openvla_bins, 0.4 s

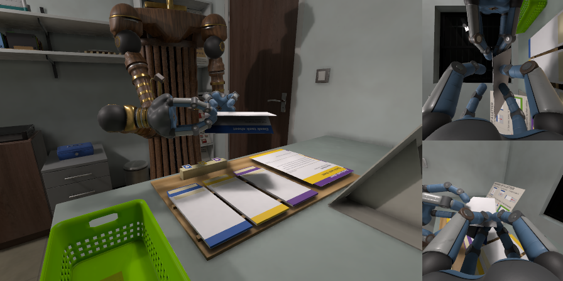R 2 -73 588, 100 -4 3, 5 81 -58, 4, tips 0 -13 176, 10 0 176, 0 11 176, -10 0 176. L 36 -95 672, 4 26 -97, -69 70 16, 49, tips 0 34 179, 35 0 179, 0 -35 178, -35 0 179. Base. Camera 330, -2 -96 -26

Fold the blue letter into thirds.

128 128 128 128 128 128 0 128 128 128 128 128 128 129 128 127 128 128 128 130 128 128 147 128 133 54 128 125 128 124 128 128 128 131 128 128 127 127 128 128 128
